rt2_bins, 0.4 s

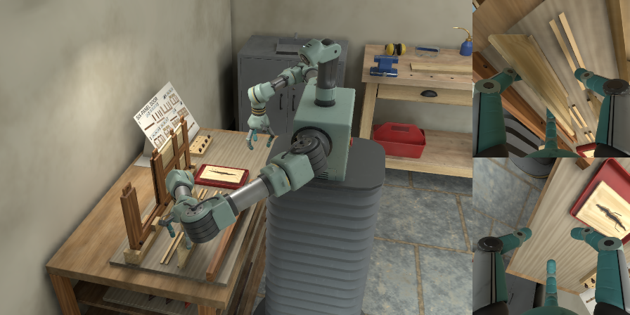R 325 -351 976, 0 0 -100, 100 1 0, 72, tips 0 -44 147, 38 22 146, -38 22 147. L 454 234 910, -1 1 -100, 100 0 -1, 85, tips 0 50 147, 44 -26 146, -44 -26 146. Base. Camera -71 1362 2012, 24 -81 -53, -96 -27 -3

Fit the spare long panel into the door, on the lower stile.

0 128 128 128 128 128 128 127 128 128 128 128 128 128 128 128 128 128 128 128 128 128 128 105 128 123 128 128 128 128 128 128 128 128 128 128
